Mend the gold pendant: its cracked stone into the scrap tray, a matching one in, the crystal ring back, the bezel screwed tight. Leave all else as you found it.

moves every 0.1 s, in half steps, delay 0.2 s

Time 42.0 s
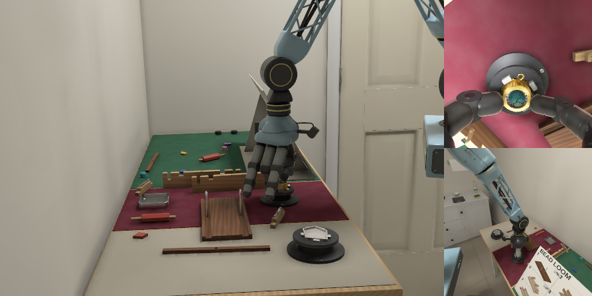C515 R536606569500600500455500410030t500471658i530613666m500524660r470611667e601441573

R498500501500394500500i500492505m500487494r500494503
R497500503500394500500t500508496i500493504r500493504e496504538
R497500503500394500500r500493503
R497500503498392501500
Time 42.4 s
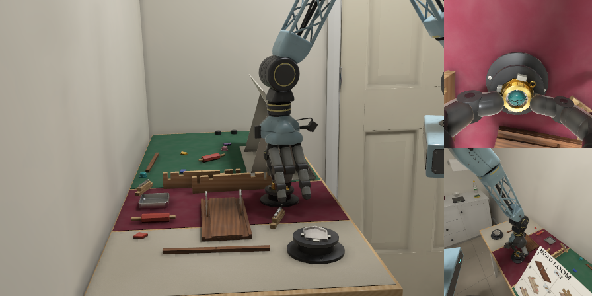C515 R536606569500600501532501405029t500471658i530604672m500524660r470602672e600441582

R497500503498392501500i500497501r500496502
R497500500500394500500
R497500500500414500500t500507497i500497501
R497500500500452500500e498504515
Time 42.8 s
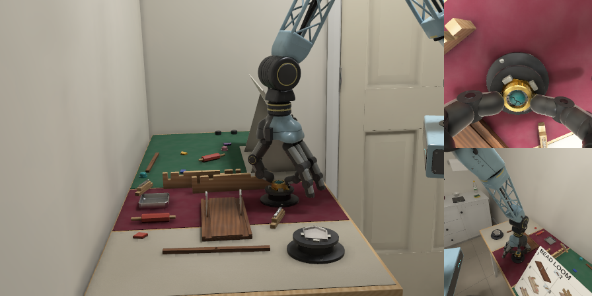C515 R536606569500600500589500455029t500472658i530599675m500525660r470595676e599442591

hold
Ri500498501
hold
Rt500504498i500499500m500493497
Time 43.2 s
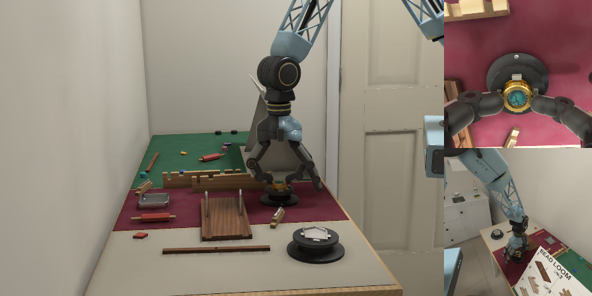C515 R536606569500600500600500494029t500472658i530596676m500525660r470595676e599443595

Rt500501500i500501500m500499500
Rt500499500m500501500
hold
Rt500498500m500501500
Rt500497500m500501500
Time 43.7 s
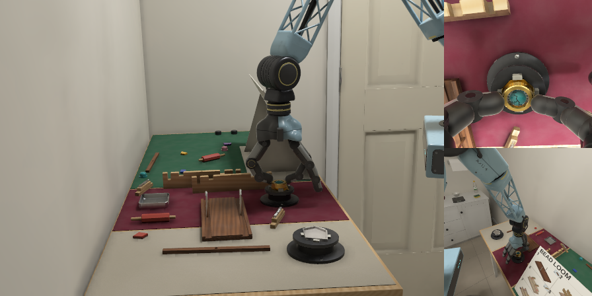C515 R536606569500600500600500494031t500472658i530596676m500526660r470595676e599443595

R500500500500510500500t500495500m500505500
R500500500500532500500t500496500i500514492m500506500r500515492
R500500500500560500500i500521487m500504500r500517491
R500500500500586500500t500499500i500520487r500520487
R500500500500602500500i500515489r500515489
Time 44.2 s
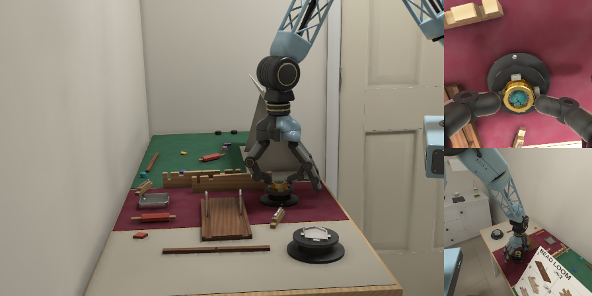C515 R536606569500600500598500479040t500468658i530603673m500531660r470602673e599443594

R500500500500606500500i500510492m500499500r500513490
R500500500500606500500
R500500500500608500500e503496452
R500500500500608500500i500502498r500501499
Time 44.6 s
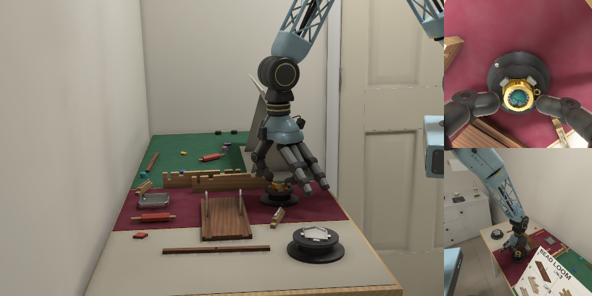C515 R536606569500600500559500419041t500467658i530622659m500531660r470622659e599442587

R502498499500606500500r500501499
R501500502500606500500
R501500502500606500500
R500500500499606498500
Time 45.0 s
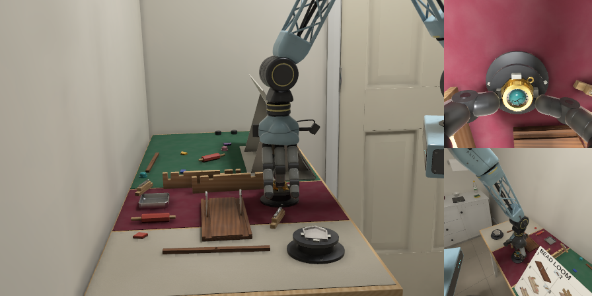C515 R536606569499600500485500401040t500467658i530624657m500530660r470624657e600441578

R500500500499606498500e505502454
R500500500500608500500
R502500499502608499500
R500500500502606499500
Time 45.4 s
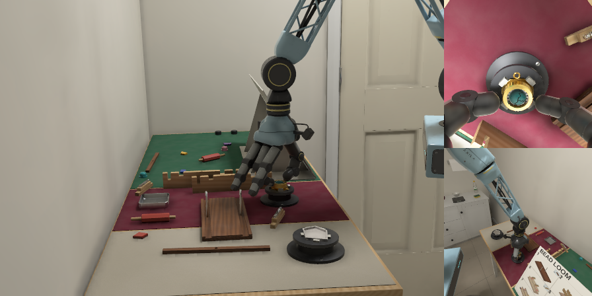C515 R536606569500600499420500440040t500467658i530625657m500530660r470625657e601441569

R498500501500574500500
R500500500500534500500
hold
hold
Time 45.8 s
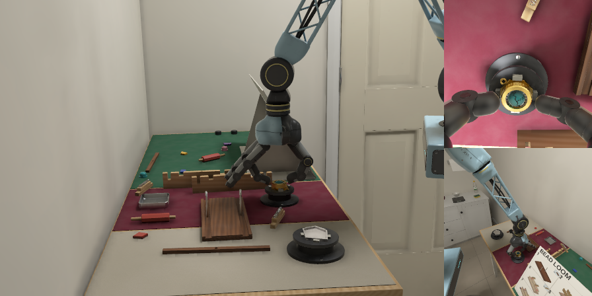C515 R536606569500600500400500499040t500467658i530625657m500530660r470625657e602442561

Rt500501500m500499500
Rt500505500m500495500
Rt500506500m500495500
Rm500495500
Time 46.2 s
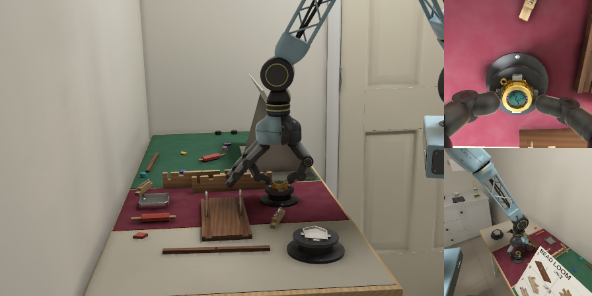C515 R536606569500600500400500500039t500467658i530625657m500530660r470625657e602442561

Rt500504500m500495500
R500500500500496500500t500498500m500498500
R500500500500476500500t500501499i500498502m500496498r500498501
R500500500500452500500t500503497i500494505m500491495r500493506
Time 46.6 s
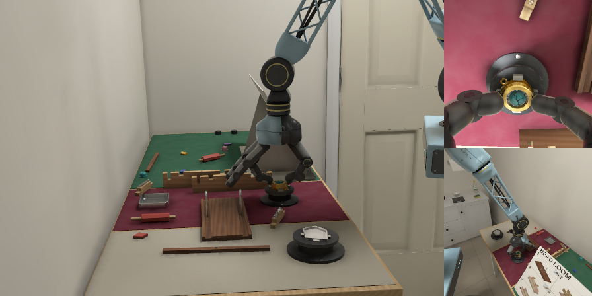C515 R536606569500600500400500499030t500471658i530625657m500525661r470625657e602442561

R500500500500426500500t500502499i500493506m500496498r500493506
R500500500500404500500t500504498i500492506m500494498r500493505
R500500500500394500500i500493506m500493498r500492506
R501500502498392501500t500505498i500492505r500492506
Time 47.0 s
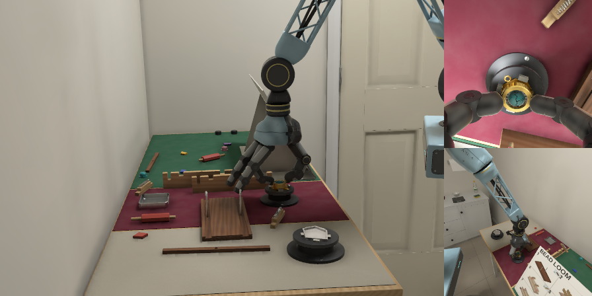C515 R536606569500600500408500460030t500471658i530619661m500524660r470619662e601442564

R501500502498392501500i500492505m500492497r500493505e499498538
R500500503500394500500t500506498i500493505m500491497r500493504
R498500501500394500500i500494504m500489496r500495503
R498500501500394500500t500507497i500493504r500494504
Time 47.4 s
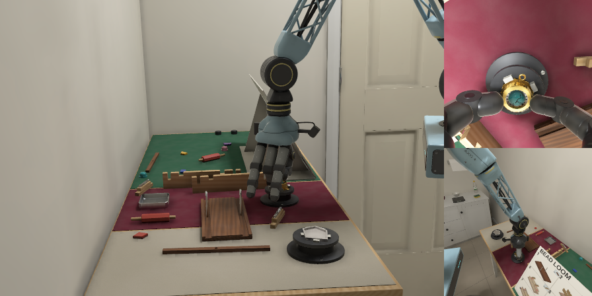C515 R536606569500600500463500407030t500471658i530609668m500524660r470609669e601441573

R498500501500392500500i500494503m500488495r500493504
R498500501500392500500t500508496i500494503m500487494
R498500501500394500500i500494503r500496502
R498500501500394500500i500494503r500495502
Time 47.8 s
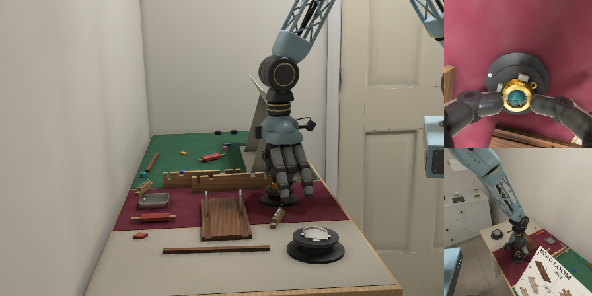C515 R536606569500600500539500408029t500471658i530602672m500524660r470602673e600441581

R498500501500392500500e494506539
R497500500498392501500
R497500500498410501500
R496500501500450500500i500498501r500498501
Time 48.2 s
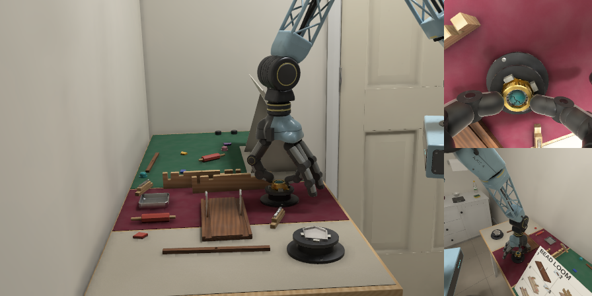C515 R536606569500600500592500462029t500472658i530596675m500524660r470596675e599442590

R497500500500484500500
hold
hold
Rt500504498m500492497
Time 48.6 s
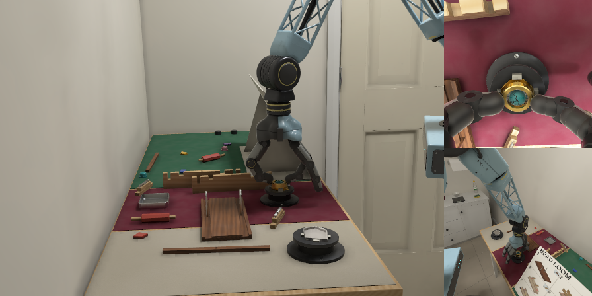C515 R536606569500600500600500494029t500472658i530595676m500525660r470595676e599443596

R497500500t500501500m500498500
Rt500499500m500501500
hold
Rt500498500m500501500
R500500500500504500500t500498500m500501500
R500500500500522500500t500495500m500504500
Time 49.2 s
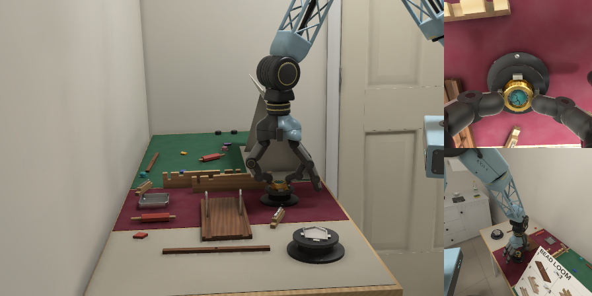C515 R536606569500600500600500494031t500472658i530595676m500526661r470595676e599443596

R500500500500548500500t500496500i500514493m500506500r500514493
R500500500500576500500i500517491m500504500r500520489
R502500499500596500500i500517490r500520488
R500500500500606500500i500515490r500515489
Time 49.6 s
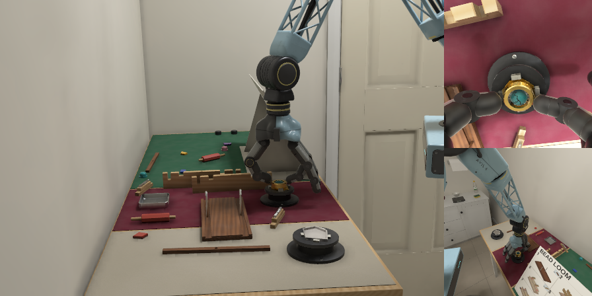C515 R536606569500600500597500477038t500468658i530597675m500529661r470597675e599443594

R500500500500608500500i500513490r500511491e504494449
R500500500500608500500i500510492r500508493
R500500500500608500500i500506495
R501500502502608499500
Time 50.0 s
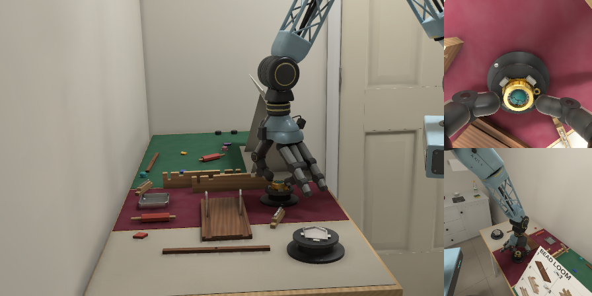C515 R536606569500600500557500418041t500467658i530619662m500531661r470620661e600441585

R501500502502606499500r500501499
R502500499500606500500
R500500500500606500500
R500498500500606500500
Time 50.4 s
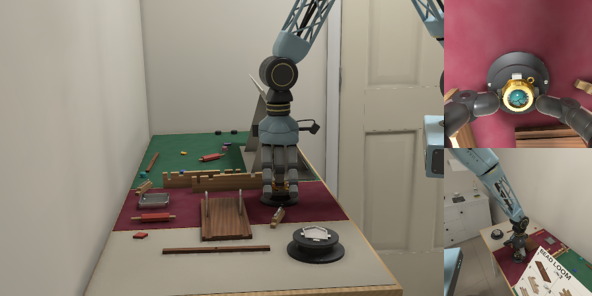C515 R536606569500600500483500401041t500467658i530625657m500531661r470624657e600441576

R500500500500606500500e505502454
R500500500500608500500
R500500500500608500500
R500500500500590500500
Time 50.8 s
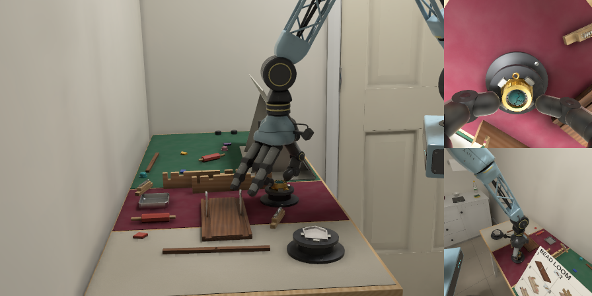C515 R536606569500600500419500442041t500467658i530625657m500531661r470624657e601441568

R500500500500550500500
hold
R501500502500500500500
hold
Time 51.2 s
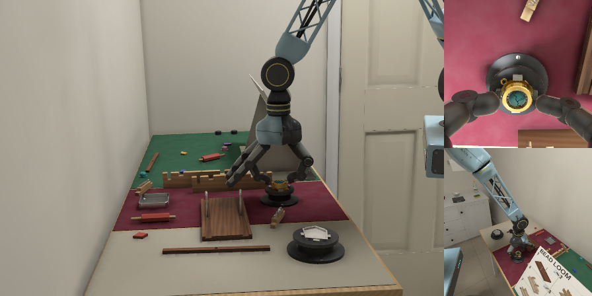C515 R536606569500600500400500499041t500467658i530625657m500531661r470624657e602442561

Rt500504500m500497499
Rt500506500m500494499
hold
Rt500504500m500495500
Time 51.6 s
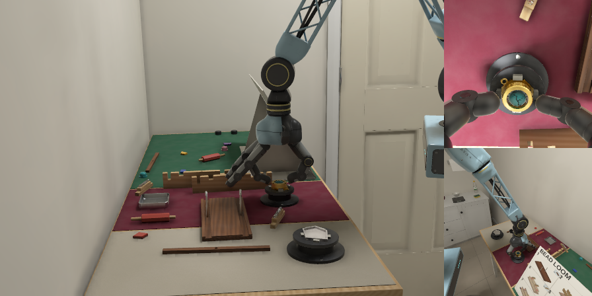C515 R536606569500600500400500500040t500467658i530625657m500531660r470624657e602442561

Rm500495500
Rt500498500m500495500
R500500500500492500500t500500499m500497499r500500501
R500500500500470500500t500503498i500497503m500494497r500496504
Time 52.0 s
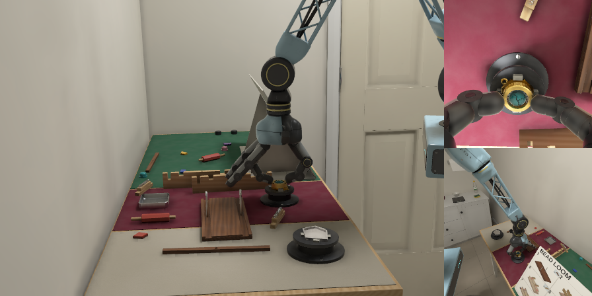C515 R536606569500600500400500499029t500472658i530625657m500525660r470624657e602442561

R500500500500444500500t500503498i500493506r500493506
R500500500500418500500t500505498i500492507m500493497r500493506
R500500500500402500500t500506498i500493506m500492497r500492506e498498534
R500500500500394500500i500495504m500491497r500492506
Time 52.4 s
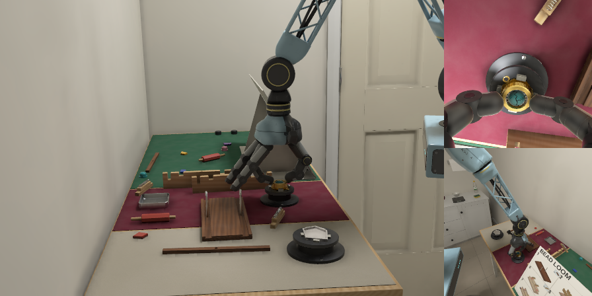C515 R536606569500600500404500472029t500471658i530620661m500524660r470620661e602441564

R500500500500392500500t500507498i500496503m500490496r500492506
R501500502500392500500t500507497i500496503m500489495r500492505
R501500502500392500500t500508497i500496503m500488495r500492505
R498500501500394500500
